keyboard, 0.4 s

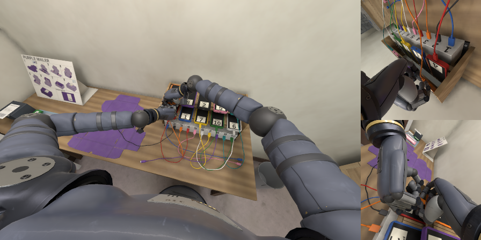R -58 528 465, -10 99 3, -95 -11 31, 1, tips 17 34 107, 19 57 109, 6 45 63, -10 43 56, -22 42 51. L -61 515 450, 10 27 96, -88 -42 21, 6, tips 18 -32 107, 18 -62 108, 6 -43 74, -10 -40 66, -21 -39 60. Base. Head 14 55. Camera 690, 0 82 57, 100 0 0

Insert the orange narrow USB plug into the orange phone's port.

R> d1 r1 w3 x1
